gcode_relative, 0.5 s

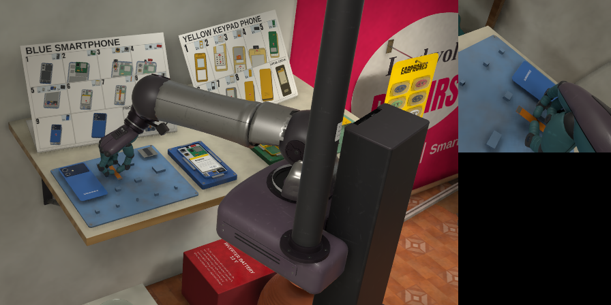R 648 -6 10, 2 6 -100, 27 96 6, 0, tips 18 37 105, 18 58 107, 7 45 64, -10 42 57, -22 41 52. Base. Camera -525 971 1042, 53 -66 -53, -75 -66 7

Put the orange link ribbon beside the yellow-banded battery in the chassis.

G91 G1 X-1.0 Y-1.5 Z5.3
